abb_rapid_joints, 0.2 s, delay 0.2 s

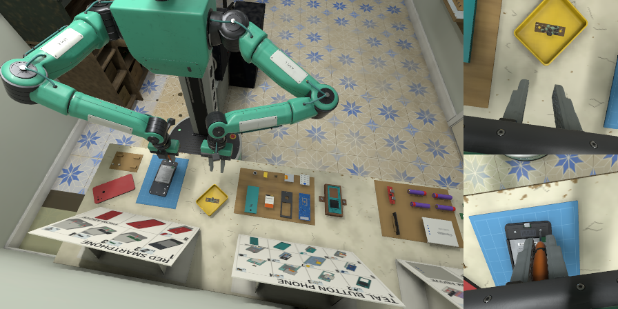R joints 100 8 -120 106 -88 60 -87, 454 33 883, 0 0 -100, -3 100 0, 15. L joints 62 59 -77 130 -127 84 70, 488 241 917, 34 0 -94, -1 -100 0, 31. Torso joints 658. Base. Camera 868 373 1751, -47 -9 -88, -15 99 -2
T_ROB_R: MoveAbsJ [100.1,7.8,-120.2,106.5,-87.6,59.9,-86.7], vmax, fine, tool0;
T_ROB_R: g_MoveTo 14.6;
T_ROB_L: MoveAbsJ [61.9,58.6,-76.9,130.0,-126.5,83.7,70.0], vmax, fine, tool0;
T_ROB_L: g_MoveTo 31.0;
Set_torso [657.8];
Set_base [0.0,0.0,0.0];

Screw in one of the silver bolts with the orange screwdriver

T_ROB_R: MoveAbsJ [99.1,7.4,-121.5,105.6,-88.5,58.4,-31.0], vmax, fine, tool0;
T_ROB_R: g_MoveTo 0.0;
T_ROB_L: MoveAbsJ [62.2,58.6,-76.8,129.9,-126.2,83.8,69.8], vmax, fine, tool0;
Set_torso [656.6];
Set_base [0.1,0.1,0.0];
